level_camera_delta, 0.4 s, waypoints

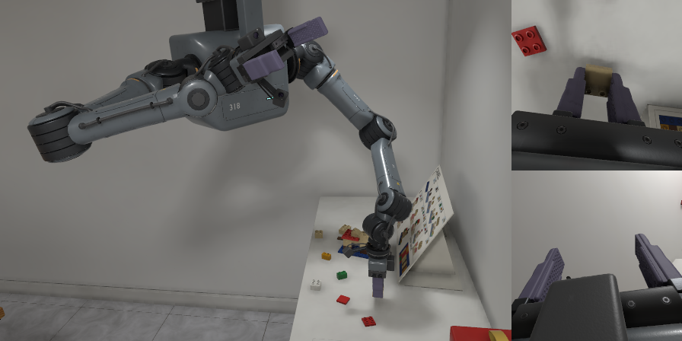R 58 40 656, 56 -23 -80, -71 36 -60, 94. L 293 798 1065, 0 100 -1, 32 0 95, 30. Base. Camera 848, -3 34 94, 100 10 0

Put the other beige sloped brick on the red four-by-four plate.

R500500501500500500500 L488453653500513500471 B500500500
